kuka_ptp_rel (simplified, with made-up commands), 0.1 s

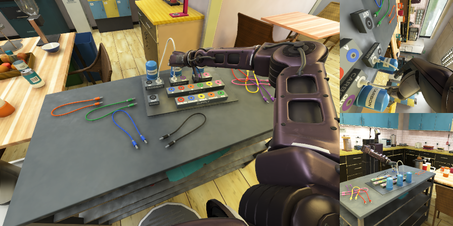R joints 105 49 -125 78 -63 7 109, 686 -258 149, 74 -23 -63, 37 92 10, 16, tips 13 20 104, 13 59 105, 5 37 62, -9 34 55, -18 33 51. Torso joints 649. Base. Head -20 50. Camera 124 -29 506, 61 -22 -77, -34 -94 0

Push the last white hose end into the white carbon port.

PTP_REL {A1 1.31, A2 0.07, A3 -0.57, A4 0.39, A5 0.03, A6 0.57, A7 0.52}
GRIP(15.7)
